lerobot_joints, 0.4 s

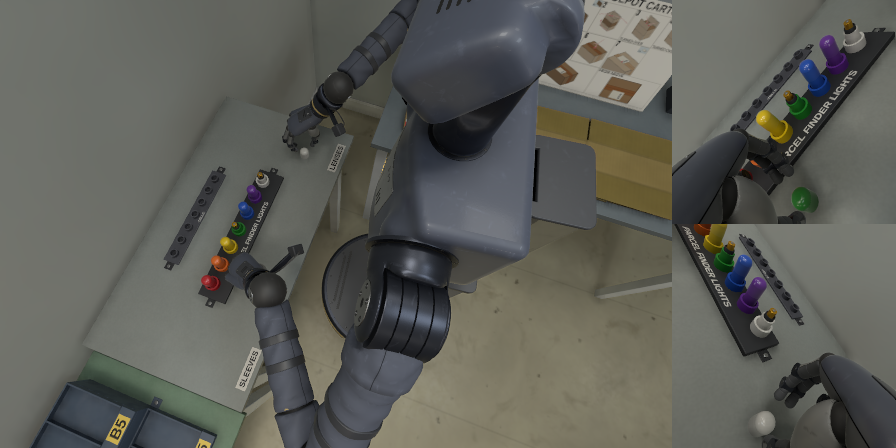R joints 11 71 -52 132 21 -46 46, 365 -234 920, 0 0 -100, 91 42 0, 36, tips 15 22 125, 24 72 125, 6 73 126, -10 40 66, -22 39 60. L joints 11 53 -48 130 19 -62 39, 382 161 917, 0 0 -100, -90 43 0, 36, tips 15 -22 124, 24 -72 125, 6 -73 126, -10 -40 66, -21 -39 60. Torso joints 822. Base. Camera 144 284 1777, 8 -33 -94, -97 -24 0
{"right_j1.pos": 10.9, "right_j2.pos": 71.4, "right_j3.pos": -52.1, "right_j4.pos": 131.5, "right_j5.pos": 21.2, "right_j6.pos": -46.2, "right_j7.pos": 46.5, "right_grip.pos": 37, "right_thumb_x.pos": 15.2, "right_thumb_y.pos": 21.7, "right_thumb_z.pos": 124.8, "right_index_x.pos": 23.6, "right_index_y.pos": 72.2, "right_index_z.pos": 125.1, "right_middle_x.pos": 6.2, "right_middle_y.pos": 72.7, "right_middle_z.pos": 125.6, "right_ring_x.pos": -9.9, "right_ring_y.pos": 39.9, "right_ring_z.pos": 66.3, "right_little_x.pos": -21.7, "right_little_y.pos": 39.2, "right_little_z.pos": 60.0, "left_j1.pos": 10.9, "left_j2.pos": 52.6, "left_j3.pos": -48.1, "left_j4.pos": 130.1, "left_j5.pos": 19.2, "left_j6.pos": -62.2, "left_j7.pos": 39.0, "left_grip.pos": 37, "left_thumb_x.pos": 15.0, "left_thumb_y.pos": -21.7, "left_thumb_z.pos": 124.2, "left_index_x.pos": 23.6, "left_index_y.pos": -72.4, "left_index_z.pos": 125.2, "left_middle_x.pos": 6.3, "left_middle_y.pos": -72.8, "left_middle_z.pos": 125.8, "left_ring_x.pos": -9.8, "left_ring_y.pos": -40.3, "left_ring_z.pos": 66.3, "left_little_x.pos": -21.5, "left_little_y.pos": -38.9, "left_little_z.pos": 60.0, "t1.pos": 822.1, "forward.pos": 0.0, "left.pos": 0.0, "turn_left.pos": 0.0}

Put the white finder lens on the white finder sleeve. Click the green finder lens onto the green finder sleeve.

{"right_j1.pos": 10.6, "right_j2.pos": 71.2, "right_j3.pos": -52.2, "right_j4.pos": 130.9, "right_j5.pos": 20.8, "right_j6.pos": -45.8, "right_j7.pos": 46.5, "right_grip.pos": 38, "right_thumb_x.pos": 15.3, "right_thumb_y.pos": 21.3, "right_thumb_z.pos": 124.9, "right_index_x.pos": 23.6, "right_index_y.pos": 72.4, "right_index_z.pos": 125.0, "right_middle_x.pos": 6.2, "right_middle_y.pos": 72.9, "right_middle_z.pos": 125.7, "right_ring_x.pos": -9.9, "right_ring_y.pos": 39.9, "right_ring_z.pos": 66.4, "right_little_x.pos": -21.5, "right_little_y.pos": 39.3, "right_little_z.pos": 60.2, "left_j1.pos": 10.7, "left_j2.pos": 52.4, "left_j3.pos": -48.2, "left_j4.pos": 129.7, "left_j5.pos": 18.8, "left_j6.pos": -61.8, "left_j7.pos": 39.0, "left_grip.pos": 38, "left_thumb_x.pos": 15.3, "left_thumb_y.pos": -21.1, "left_thumb_z.pos": 123.9, "left_index_x.pos": 23.6, "left_index_y.pos": -72.6, "left_index_z.pos": 125.2, "left_middle_x.pos": 6.3, "left_middle_y.pos": -72.8, "left_middle_z.pos": 125.9, "left_ring_x.pos": -9.9, "left_ring_y.pos": -40.4, "left_ring_z.pos": 66.4, "left_little_x.pos": -21.3, "left_little_y.pos": -39.0, "left_little_z.pos": 60.1, "t1.pos": 822.1, "forward.pos": -0.1, "left.pos": 0.0, "turn_left.pos": 0.0}
